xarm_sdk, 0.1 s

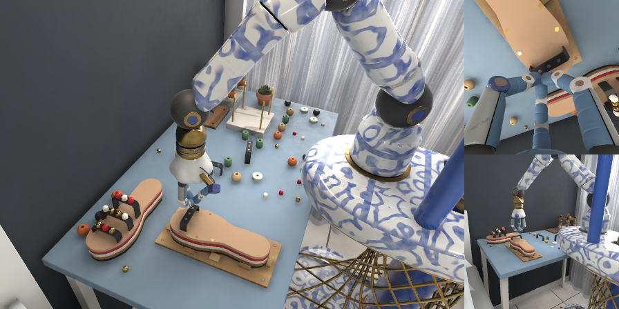R 428 291 894, 0 0 -100, 85 53 1, 0, tips 0 -9 144, 7 4 144, -7 3 144. Base. Camera 145 742 1490, 29 -70 -65, -90 -43 6
arm.set_servo_cartesian([427.8, 291.2, 893.6, 179.6, -0.1, 121.8])
arm.set_gripper_position(0)
arm.move_thumb(0.0, -8.9, 143.7)
arm.move_index(6.7, 3.5, 143.6)
arm.move_middle(-6.8, 3.5, 143.6)
base.move(0.0, 0.0, 0.0)

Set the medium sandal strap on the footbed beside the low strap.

arm.set_servo_cartesian([434.5, 244.8, 887.3, 179.7, -0.1, 117.3])
arm.set_gripper_position(177)
arm.move_thumb(0.0, -22.8, 146.9)
arm.move_index(20.2, 11.3, 147.1)
arm.move_middle(-20.3, 11.2, 147.1)
base.move(-0.1, -0.2, 0.0)
